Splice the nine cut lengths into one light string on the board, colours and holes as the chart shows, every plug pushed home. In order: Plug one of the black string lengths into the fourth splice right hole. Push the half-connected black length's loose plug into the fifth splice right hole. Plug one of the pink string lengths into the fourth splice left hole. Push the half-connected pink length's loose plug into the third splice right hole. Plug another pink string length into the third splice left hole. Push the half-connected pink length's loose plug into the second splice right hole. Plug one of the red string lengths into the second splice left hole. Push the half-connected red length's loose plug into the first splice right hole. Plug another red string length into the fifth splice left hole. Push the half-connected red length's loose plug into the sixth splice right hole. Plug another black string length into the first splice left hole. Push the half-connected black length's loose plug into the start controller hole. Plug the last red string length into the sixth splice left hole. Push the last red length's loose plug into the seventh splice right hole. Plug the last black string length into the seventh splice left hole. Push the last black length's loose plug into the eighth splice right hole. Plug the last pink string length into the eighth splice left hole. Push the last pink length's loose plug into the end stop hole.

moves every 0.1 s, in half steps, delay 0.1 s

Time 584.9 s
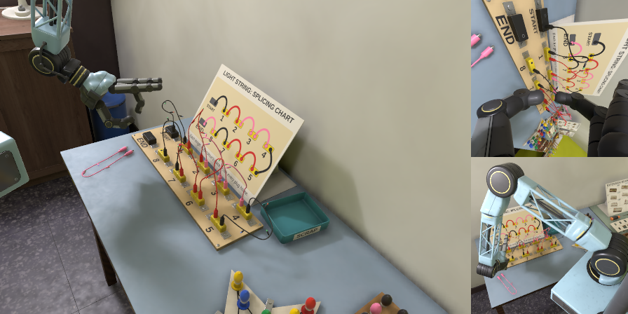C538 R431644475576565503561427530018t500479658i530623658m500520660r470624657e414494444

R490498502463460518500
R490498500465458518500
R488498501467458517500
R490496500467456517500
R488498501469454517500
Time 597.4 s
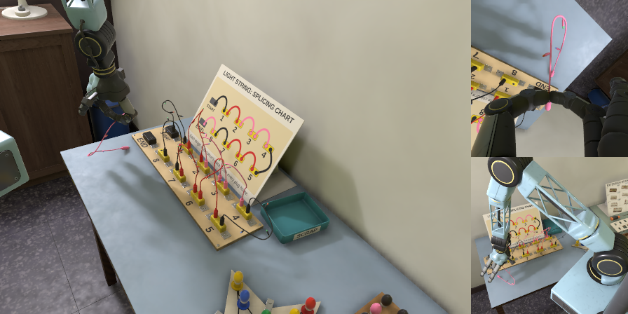C538 R416649478503598519410494542000t500488658i530616664m500508661r470618663e402471433

R500482498i500497502e464490495
R502474498500498498500i500498501e451484490
R499454496497494495500i500499500e426476481
R497442497496492491500i500499500e416470473
R499440496496492489500e418472471
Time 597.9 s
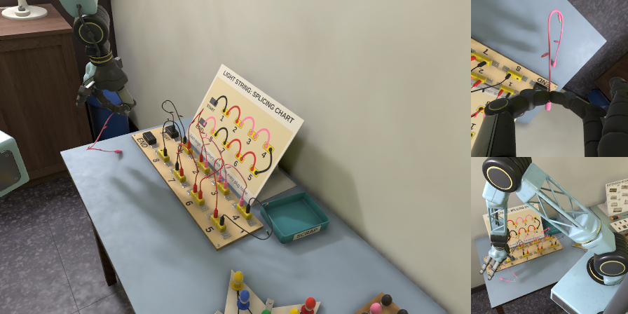C538 R416640477505598517408498540000t500488658i530614665m500508661r470618663e388466430

R501444496493490487500i500501500e412478472
R499446496491488486500i500502499r500501499e408484471
R497446495490486484500i500502499e410488470
R499444494490484482500i500501499e413488467
R501440494488482480500i500502499r500499500e413492466
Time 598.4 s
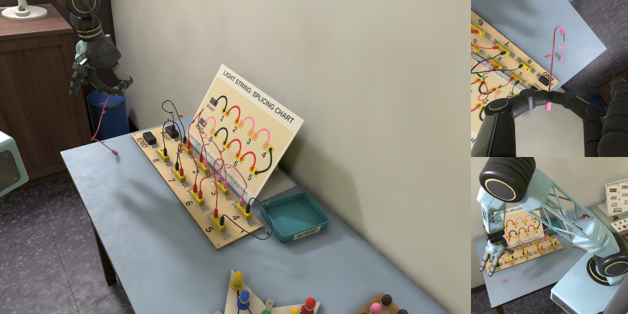C538 R416625475515598512405511529000t500488658i530615665m500508661r470619662e367460422

R498440492485480477500i500502499e412494464
R498438492484478475500i500501499r500498501e420496462
R498428492480474474500i500502498e425494457
R500416492475472471500e432490451
R499412488472470467500i500500499e436490450
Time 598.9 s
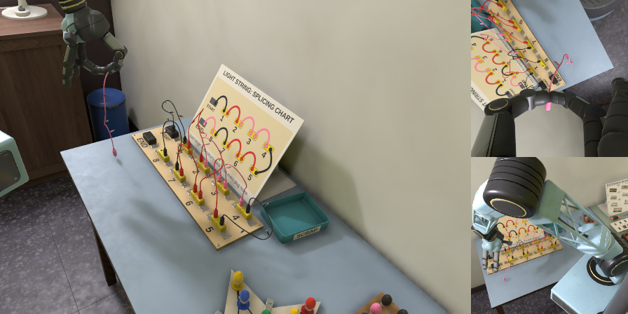C538 R416606473533594503406533504000t500488658i530617663m500508661r470617663e348456411

R500416482468468464500i500499501e437498456
R501430477464466465500e434512467
R502450471460468466500
R504472462458470466500
R505490456456472466500
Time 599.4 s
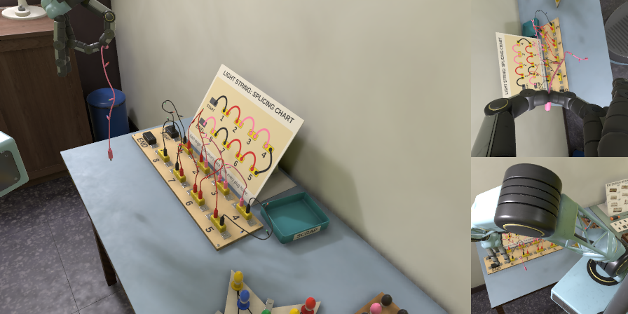C538 R417588466560579490424553463000t500488658i530617663m500508661r470617663e333455400

R506502452452474469500
R506506452451474470500e433560510
R506506452451476472500e433564510
R505506448449480472500e439564513
R506506450449484474500e448564515
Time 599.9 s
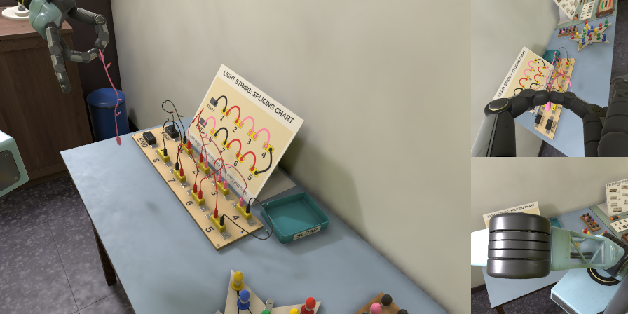C538 R419587453582553478451544425000t500488658i530617663m500508660r470617663e316467400

R508506451447486474500
R508512451450488476500
R506524452455492479500
R507540456461496482500
R508560459469498488500e470588533
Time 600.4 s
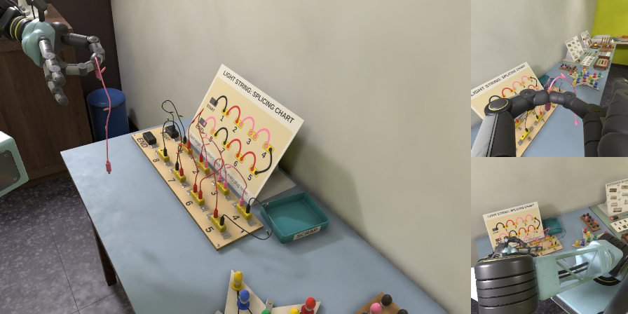C538 R421590439593523471468513406000t500488658i530617663m500507660r470617663e304485405

R507576464478500492500e475592534
R506590470489500494500i500499500e481592537
R506596480495500497500r500499501e487590535
R505596493496500501500i500498501r500498502e495586534
R503590505e503578532
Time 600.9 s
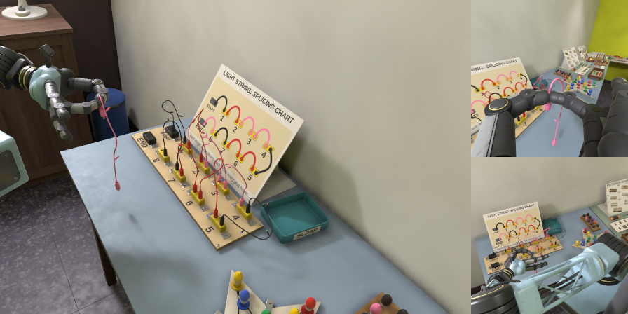C538 R423612432594511469469501405000t500488658i530616664m500507660r470616663e298510415

R504584520i500500501r500499501e509572533
R507580531500500502500
R511576541i500501500r500501499
R516570548i500503497
R524562554e533560538
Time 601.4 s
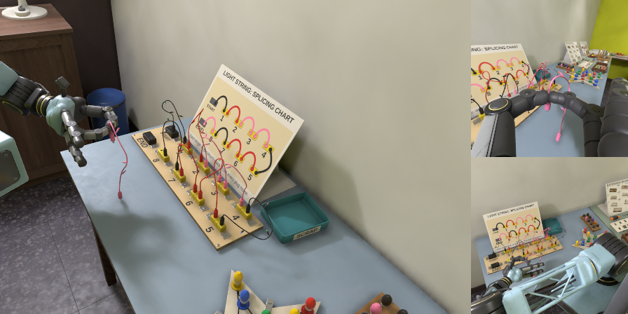C538 R425635439594511469468500405000t500488658i530617664m500507660r470615664e301531424

R533552560r500501499e537556537
R543544566i500505496e541550536
R552536571
R555532574
R557530576
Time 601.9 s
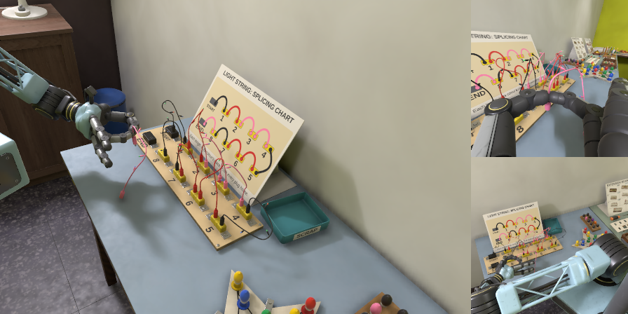C538 R435648457594512468468500405000t500488658i530618663m500507660r470616663e313547435

R557532574e559546536
R552532569e553548528
R543536558
R532542544
R522548528
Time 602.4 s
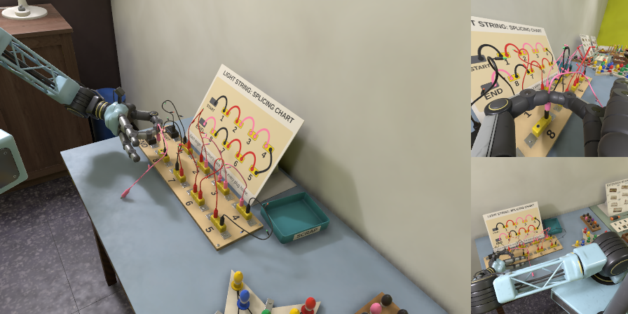C538 R449658475594512468468500405000t500488658i530619662m500507660r470616663e330559445

R511540514
R505520505i500501499
hold
R498498500r500499501
Ri500501499r500498502
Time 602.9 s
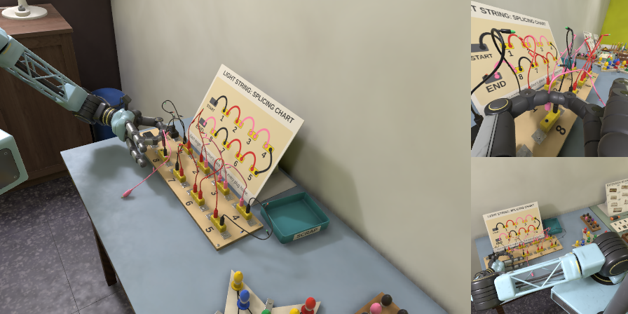C538 R451664478594512469469500405000t500488658i530618663m500507660r470616663e335566447

Ri500501499r500497502
hold
Rr500498501
hold
hold
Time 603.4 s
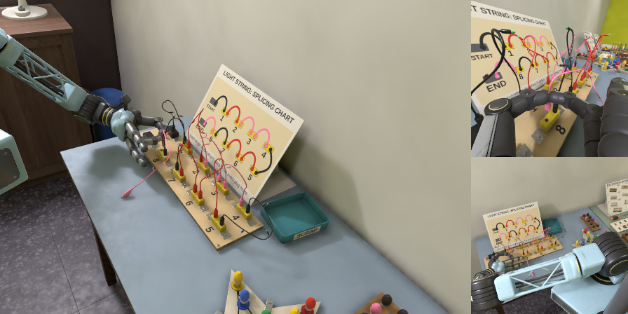C538 R451664478594512469469500405000t500488658i530615665m500507660r470613666e335566447

R492504502i500503498
R483506506
R483510506
R489510504
R495508503
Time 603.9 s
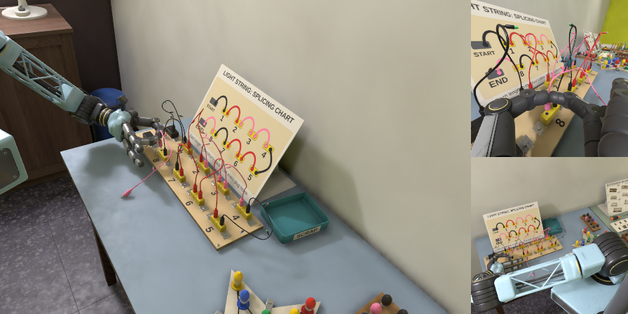C538 R448666479594512469469500405000t500488658i530618663m500508660r470613666e334567446

R498502500
hold
hold
hold
hold
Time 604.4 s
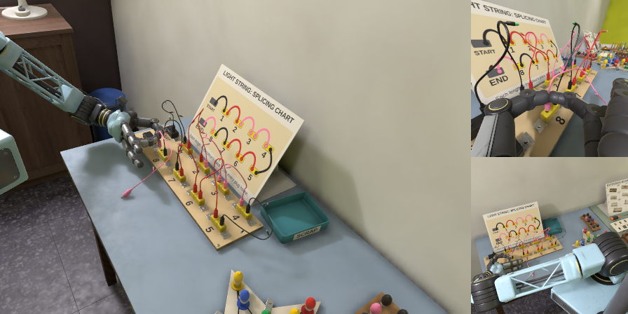C538 R447666479594512469469500405000t500488658i530618663m500508660r470613666e335568446

R502504500
hold
R504506499
R504504499
R503504497
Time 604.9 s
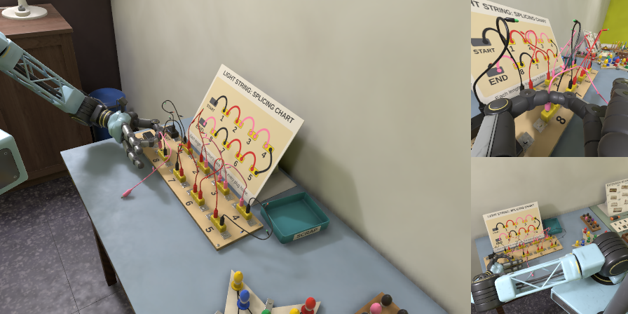C538 R448668479594512469469500405000t500488658i530618663m500508661r470613666e335568446

R503504497
R503506497
R504506499
R504506499
R500498500
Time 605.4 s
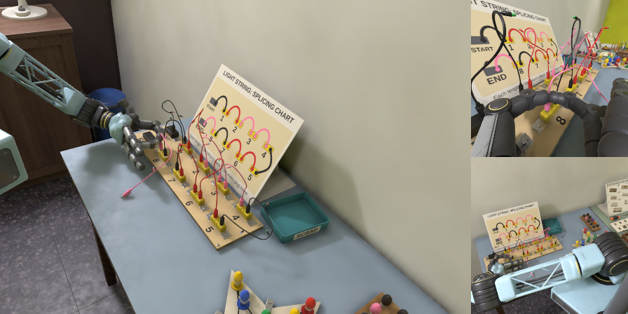C538 R449669478594512469469500405000t500488658i530618663m500508661r470613666e336569446

Rr500501500
hold
Ri500501499
R500500500
hold
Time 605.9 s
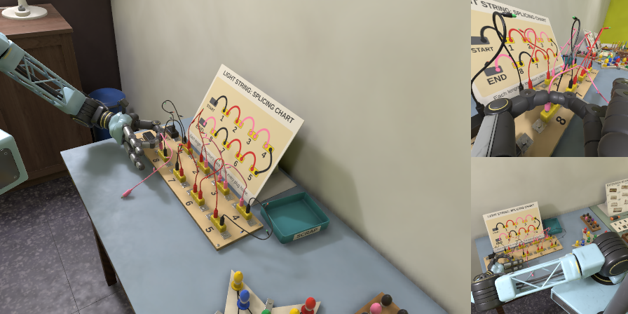C538 R449668479594512469469500405000t500488658i530618663m500508661r470614665e336569446

R500502500i500498501
R504506499i500497502
R506510499i500496503
R504512499
R500512500
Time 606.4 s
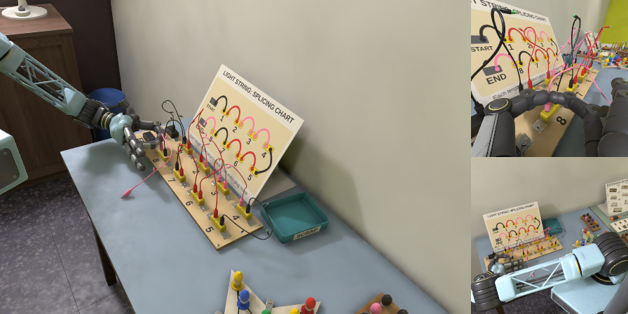C538 R449669478594512469469500405000t500488658i530615664m500507660r470614666e336570446

R500512500r500501499
R500514500i500501499m500494497
R500514500t500504497m500493496
R498514500t500505497i500500499m500491495
R498516500i500499501r500499501
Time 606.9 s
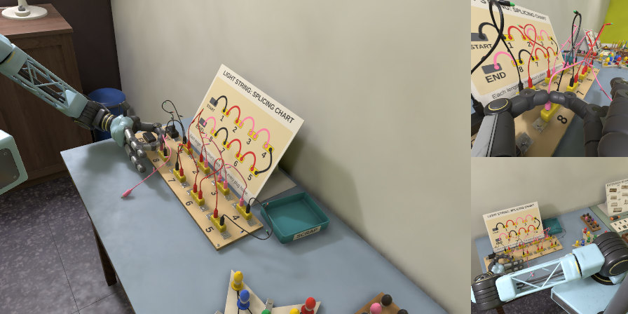C538 R450671479594512469469501405000t500487659i530615665m500508661r470615665e337571447

R498516500t500506496m500490494
R500514498
Rt500507496i500498502m500488493r500498501
R500500502500500500500
R500500500t500508495m500487492r500498501
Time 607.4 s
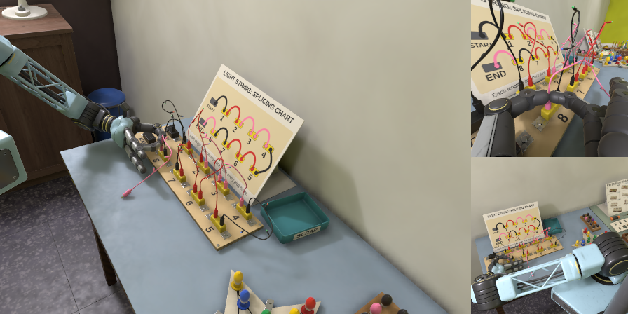C538 R449672479594512469469501405000t500487658i530614666m500508661r470613666e337572446

Ri500501499r500498501
Rt500509495i500502498m500486491r500497502
hold
Rt500510494i500498501m500484490r500497502
Ri500495503m500483489
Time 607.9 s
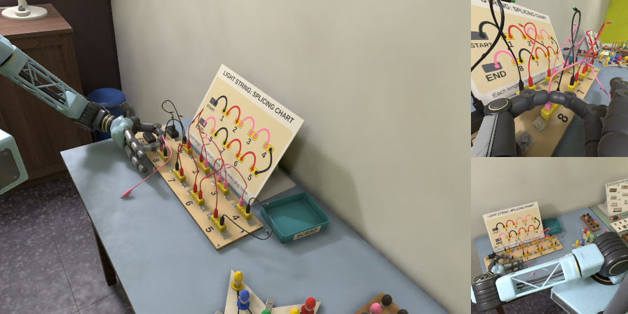C538 R449672479594511469469501405000t500488659i530615665m500508661r470610668e337572446

R500502498t500508495i500497502m500486491r500501500
R500502498498500502500t500501497i500505497m500497495r500508495
Rt500493499i500512491m500508498r500514490
Rt500491499i500512490m500511499r500512490
Rt500490501i500506494m500512501r500509492
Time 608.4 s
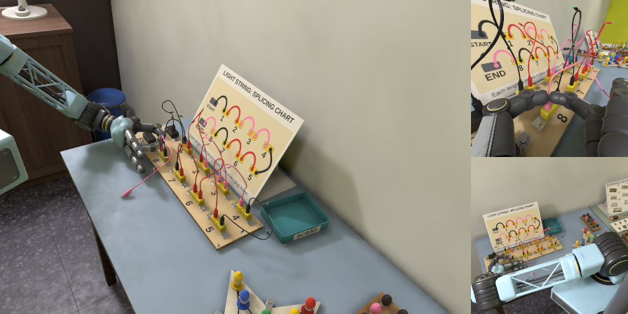C538 R449672479594512469469500405002t500485657i530619662m500511659r470619662e337572447

Rt500492501i500505496m500507501
Rt500497501i500503497m500502501
Rt500500501
Rt500501500i500505496
Ri500503497
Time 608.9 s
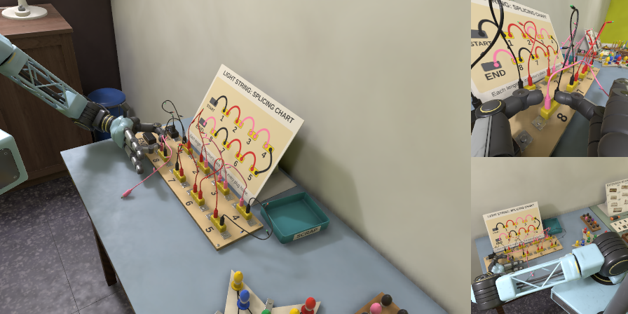C538 R449672479594512469469500405019t500477658i530619662m500520660r470620661e337572447

R496496501
R490492502i500505496
R479484507502500502500i500505496
R467476509503500505500
R454466514504500511500i500504496
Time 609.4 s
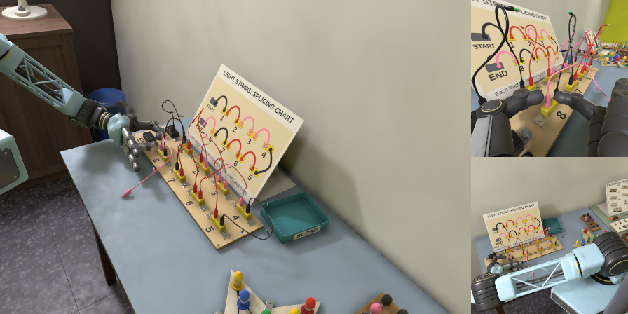C538 R446669480594513469469500405018t500478658i530622660m500519660r470620661e336570446

R443456518507500521500i500502498
R435448522508500527500
R435446520508502529500e485378495
R452460514507502523500
R477482507
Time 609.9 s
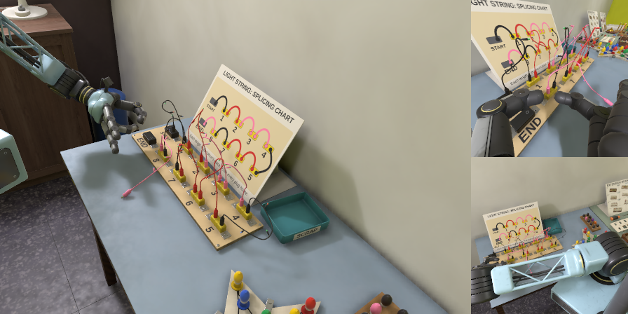C538 R430657485589535471469500405018t500478658i530624657m500519660r470620661e330544446

hold
hold
hold
hold
hold
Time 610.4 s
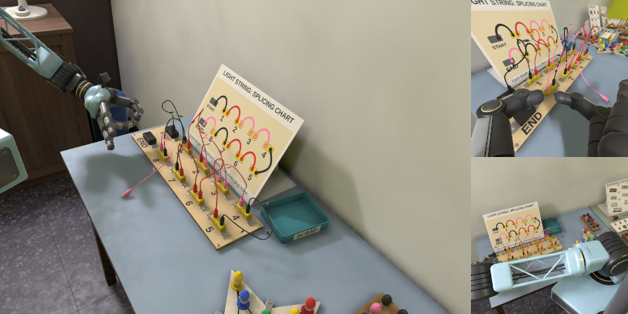C538 R428657485588537471469500405018t500478658i530624657m500519660r470620661e330539446

R505476493495492513500e492454491
R507452484489484527500e499396486
R506442478489480533500e513372485
R509446476489478533500
R507448474488476531500
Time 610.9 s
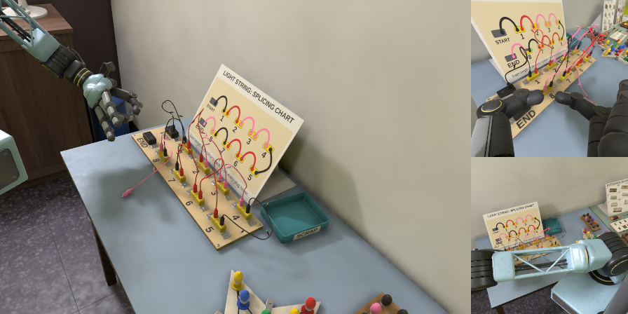C538 R429648482583552479482489402018t500478658i530624657m500519660r470620661e330522443

R509450465489472533500
R515456454489468535500
R520466440491464537500
R521480426493458536500
R522490420495458532500r500505496
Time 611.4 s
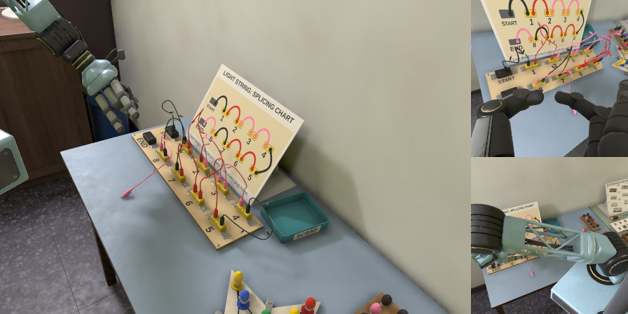C538 R433637470566575497518479404018t500478658i530625657m500519660r470621661e341488436

R519498426496462528500
R516504433497466523500
R515514437498468521500r500501499e446550504
R514526442501470516500e438584517
R514538450503476512500e449604527
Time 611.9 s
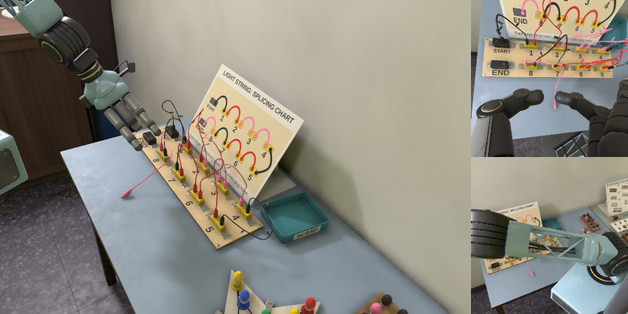C538 R437639451546588514554485417018t500478658i530625657m500519660r470625657e335486431

R512552463502484508500e462614533
R510566469501488506500e475618534
R507580474501492504500e484622532
R506590478e485624526
R505590485502498502500e490616521
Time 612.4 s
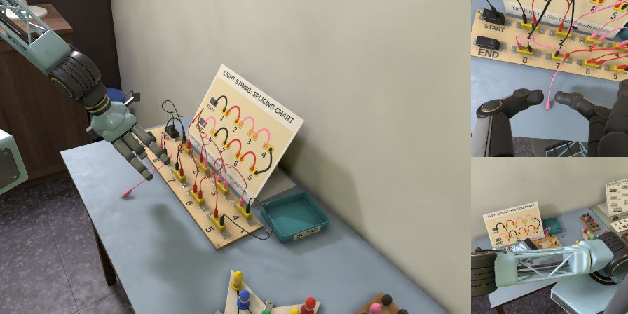C538 R439656442538590520565490425018t500478658i530625657m500519660r470625657e326516439

R501584487
R502552491
R501518496
hold
hold
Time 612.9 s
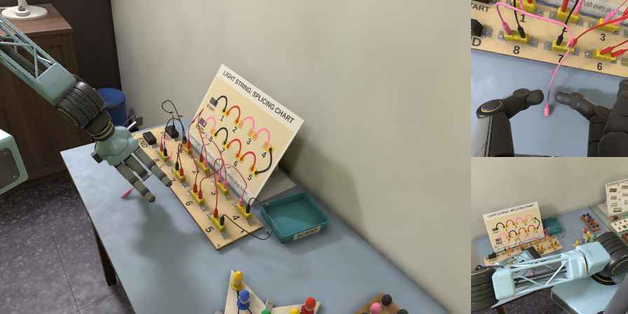C538 R440671440537590522566491425018t500478658i530625657m500519660r470625657e324537442

hold
hold
hold
R490516490500502500500e477528489
R479532480e456562475
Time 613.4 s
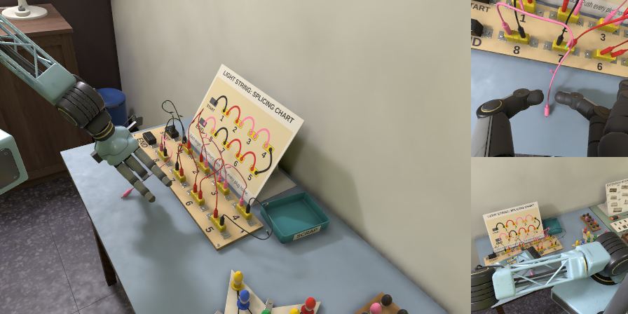C538 R440671440537590522565491425018t500478658i530625657m500519660r470625657e324537442

R482538481500502498500
R489536488e456574468
R497532495e461572470
R497526497e479554480
R500516500e490528490
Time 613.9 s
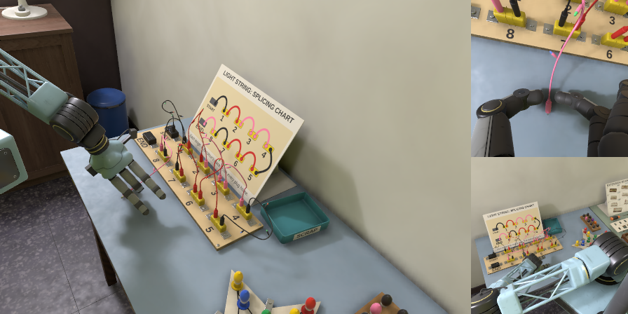C538 R436680436538590521564490424018t500478658i530625657m500519660r470625657e313555435

Re497512497
hold
hold
hold
hold
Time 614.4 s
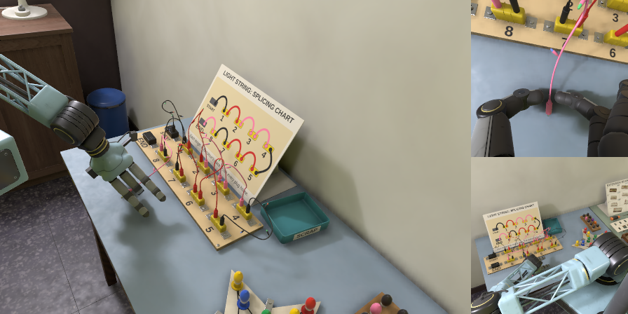C538 R436681436538590521564490424018t500478658i530625657m500519660r470625657e312558434

Rt500504500m500496500e500504498
R500498498t500505500m500495500e490512490
Rt500505500m500494500e487514488
Rt500504500m500494500
Rt500504500m500494500
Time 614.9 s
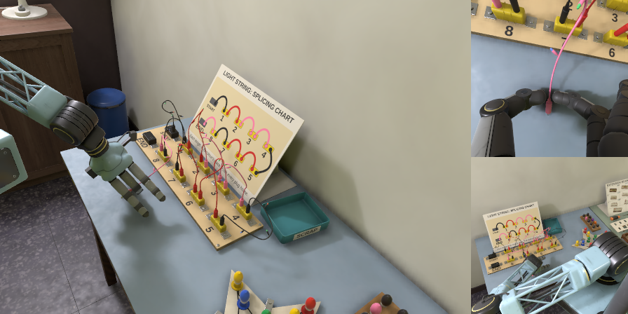C538 R436681436538590521564490424008t500482658i530625657m500514661r470625657e311560433

Rm500494500
R500500500t500504500m500495500
Rt500504500
R500500500t500505500m500497500e500504498
Rt500505499m500495499e490514490
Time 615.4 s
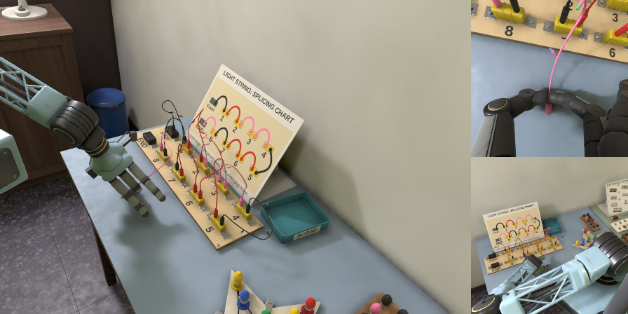C538 R436681436538590521564490424000t500487659i530625657m500508661r470625657e310560433

Rt500505499e490514490
Rt500505499e495508495
Rt500506499
hold
Rt500503497m500494496
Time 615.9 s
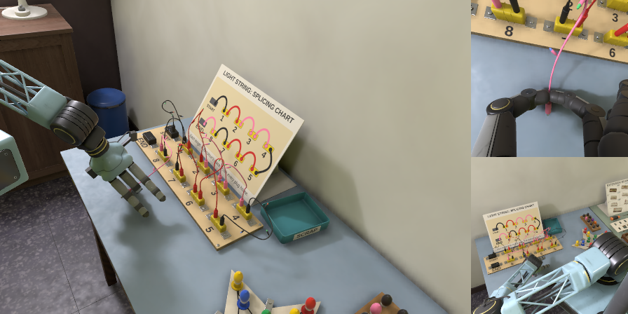C538 R436681436538590521564490424000t500490660i530625657m500508662r470625657e309563431

Rt500508494i500495504m500485491r500496503
Rt500514490i500493506m500476483r500493506
Rt500518487i500493506m500470477r500493506
Ri500492506r500492506
Ri500492506r500492506
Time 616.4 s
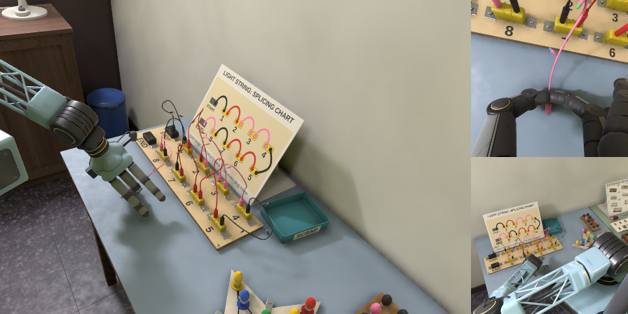C538 R436681436538590521564490424000t500490659i530618663m500507662r470618663e309563431

Ri500492506r500492506
R500494500i500492505r500492505e497500497
R500482500i500492505r500492505e490498492
R500468498i500492505r500493504e482502483
R500452498i500492504r500492504e483490485
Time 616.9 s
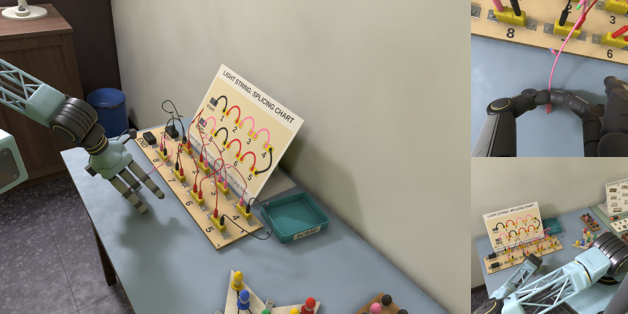C538 R436679436538590521564490424000t500490659i530606671m500507662r470606671e308562430

R502440500i500494503e487462497
R502432502i500496502r500494503e495444503
R502444500i500496502r500494503e499450504
R500472498i500496502e500474502
Re502492502
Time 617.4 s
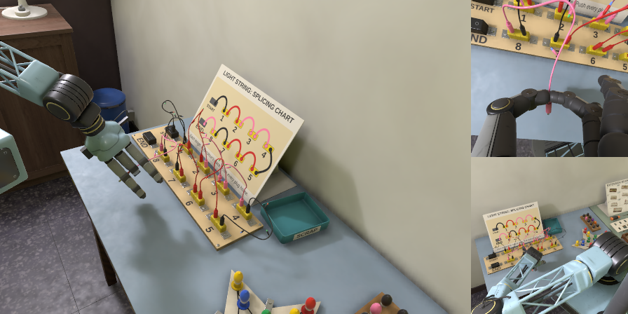C538 R436664436538590521564490424000t500490659i530598675m500507662r470597676e305553429

Ri500498501e502502500
hold
Ri500499500
R500500502500502500500
hold
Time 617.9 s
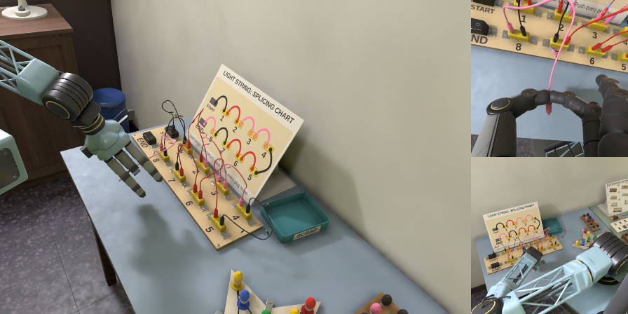C538 R436664436538590521564490424000t500490659i530595676m500507662r470595676e305553429

R500500500
hold
hold
hold
R471496506500512490500
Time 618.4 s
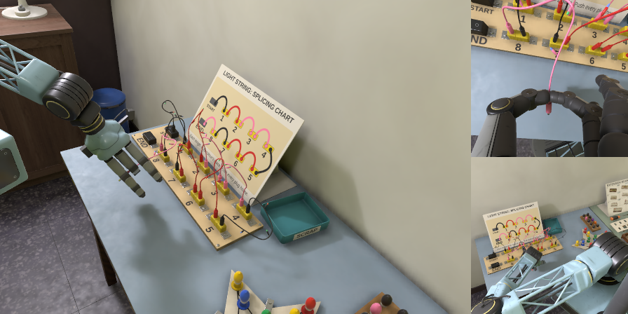C538 R436664436538590520564490424000t500490659i530595676m500507662r470595676e305552429

R441494511501524477500e425448426
R436490518504528471500e426438424
R457490530506526472500
R472492543507524474500
R480492551507522474500
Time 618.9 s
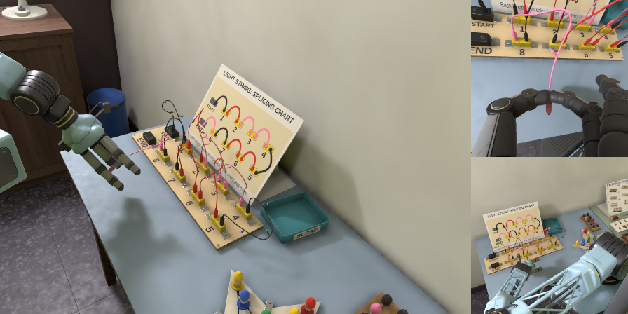C538 R425662441559580513544482412000t500490659i530595676m500507662r470595677e293539417

R489490562509520474500
R499490572509520474500e564446550
R503490579510522471500e555476546
R503488589515524466500
R507488599516524462500
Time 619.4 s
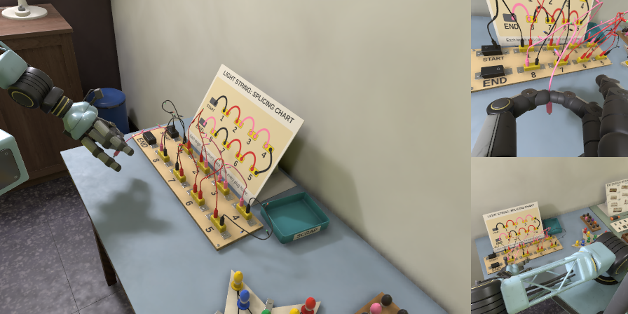C538 R424659460579561505520482404000t500490659i530595676m500507662r470595677e306523427

R517490601518522461500
R534494599519518463500e518592527
R545496595518514468500e524602528
R551500585515510472500
R550510569511506477500
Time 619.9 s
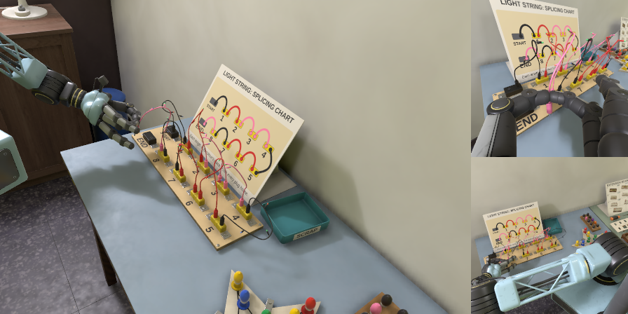C538 R432656486594533495497494400000t500490659i530595676m500507662r470595677e315541437

R542522550510502481500
R528534533508500488500
R514536519503498493500
R508520507
R502506502
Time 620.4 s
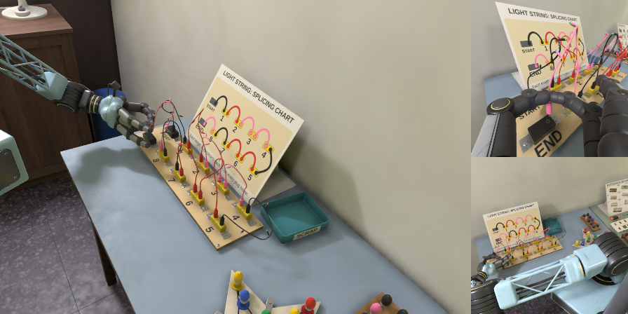C538 R440662496598521494494500400000t500490659i530595676m500507662r470595677e324559442

hold
hold
hold
hold
hold
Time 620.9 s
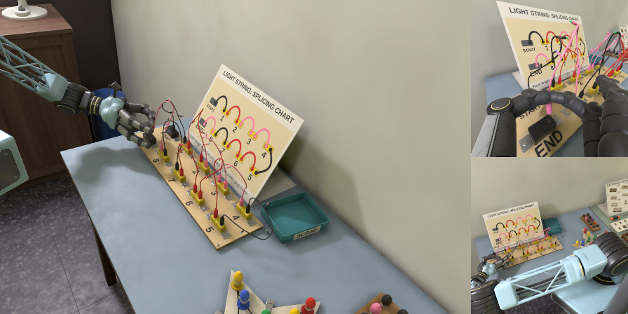C538 R440662497598521495494500400000t500490659i530595676m500507662r470595677e324560442

hold
hold
R498506500
R497514503
R497518503
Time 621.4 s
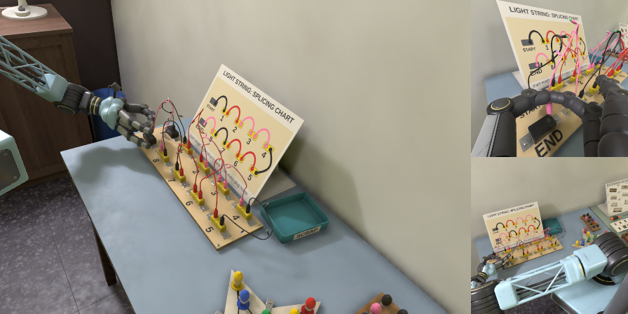C538 R440663497598521495494500400000t500490659i530595676m500507662r470595677e324561442

R498514500
R500508500
hold
hold
hold
